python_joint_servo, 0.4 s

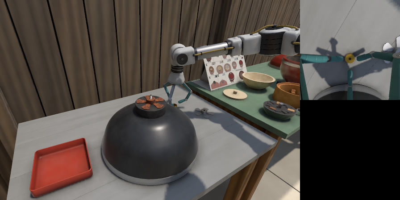R joints 91 19 -99 69 89 -78 -125, 727 -98 10, 0 0 -100, -100 9 0, 44, tips 0 -29 168, 25 14 167, -24 14 168. Torso joints 270. Base. Camera 206 509 487, 67 -56 -49, -64 -77 1
arm.servo_j([1.587, 0.336, -1.733, 1.203, 1.550, -1.361, -2.178])
arm.gripper.move(0.044)
arm.move_thumb(0.000, -0.029, 0.168)
arm.move_index(0.025, 0.014, 0.167)
arm.move_middle(-0.024, 0.014, 0.168)
torso.move(0.270)
base.move(0.000, 0.000, 0.000)

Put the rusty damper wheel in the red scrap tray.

arm.servo_j([1.720, 0.312, -1.684, 1.338, 1.630, -1.483, -2.035])
arm.move_middle(-0.025, 0.014, 0.168)
